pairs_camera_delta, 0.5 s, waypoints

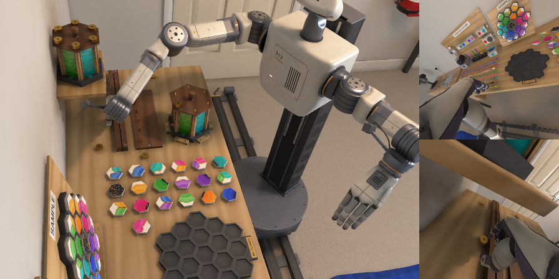R -370 -81 1576, -30 54 79, -3 -83 56, 23, tips 15 21 124, 15 73 125, 6 44 74, -10 40 66, -21 39 60. L 365 173 1100, -11 66 74, 76 -42 49, 96, tips 15 12 123, 21 -106 124, 4 -106 125, -13 -107 122, -28 -104 102. Base. Camera 1197, 11 -66 -74

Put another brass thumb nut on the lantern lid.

R: position x=-9 y=-3 z=+39 rotation rx=-0.3 ry=-3.6 rz=-5.1 grip=-1 thumb thumb_x=+0 thumb_y=+0 thumb_z=+0 index index_x=+0 index_y=+0 index_z=+0 middle middle_x=+0 middle_y=+0 middle_z=+0 ring ring_x=+0 ring_y=+0 ring_z=+0 little little_x=+0 little_y=+0 little_z=+0 | L: position x=+0 y=+0 z=+0 | base forward=+0 left=+0 turn_left=+0.0
